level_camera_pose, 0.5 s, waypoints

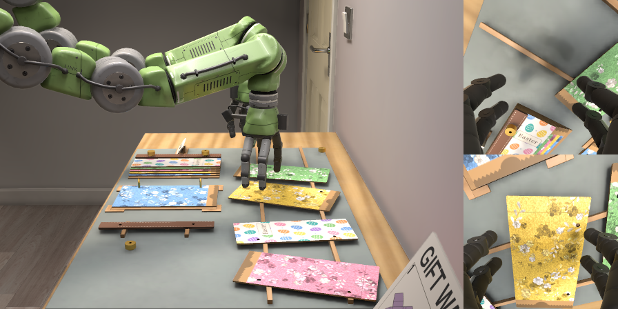R 61 422 1208, -1 100 -1, 32 2 95, 100, tips 18 -58 147, 18 58 147, -18 58 147, -18 -58 147. L 38 407 1458, 0 100 0, 49 0 -87, 82, tips 18 49 147, 18 -49 147, -18 -48 147, -18 49 147. Base. Camera 1289, 0 30 95, 100 1 0
R515605552499600499532502595100t500500500i500500500m500500500r500500500 L509602615500600500549500413082t500500500i500500500m500500500r500500500 B500500500

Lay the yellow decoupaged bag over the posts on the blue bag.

R521608552500600500536500593100 L509602614500600500549500413082
